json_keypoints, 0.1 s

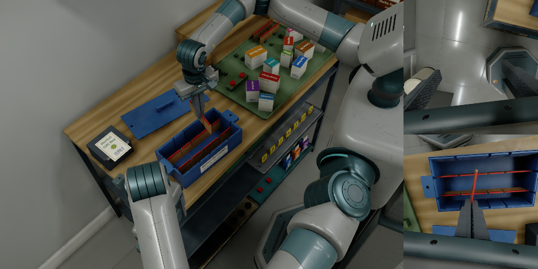R 557 -1 164, -1 0 -100, 53 85 -1, 2. L 391 450 271, 0 0 -100, 9 -100 0, 128. Base. Camera 116 669 1087, 34 -51 -79, -88 -47 -8
{"right": {"points": [558.5, -0.9, 284.0, 551.6, -10.3, 164.1, 563.1, 8.2, 164.0]}, "left": {"points": [391.3, 449.3, 391.4, 397.5, 375.8, 271.3, 384.9, 523.2, 271.6]}, "base": [0.0, 0.0, 0.000]}

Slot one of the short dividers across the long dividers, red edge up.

{"right": {"points": [561.4, 72.9, 282.5, 557.4, 64.0, 162.5, 565.3, 82.3, 162.6]}, "left": {"points": [391.2, 449.3, 391.3, 397.5, 375.7, 271.2, 384.8, 523.2, 271.4]}, "base": [0.0, 0.1, 0.001]}
